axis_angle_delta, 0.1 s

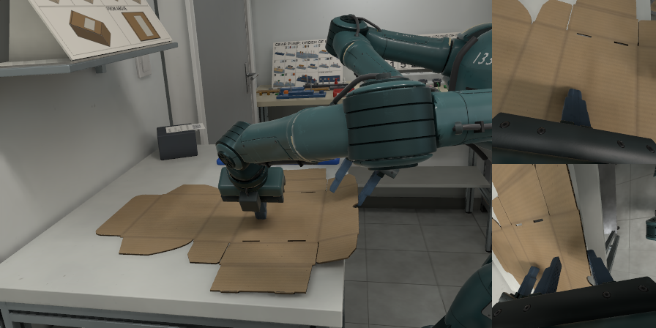R 343 35 37, 50 2 -87, -87 -2 -50, 46. L 507 101 20, 1 -58 -81, -100 -1 -1, 0. Base. Camera 321 901 387, 24 -92 -31, -97 -23 -8

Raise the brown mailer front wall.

right position: 2.2 0.1 2.4; rotation: -0.26 -0.66 -0.71 0.7; gripper: 4.5
left position: -0.1 0.0 -0.8; rotation: 0.65 0.73 -0.20 0.7
base: 0.0 0.0 0.0
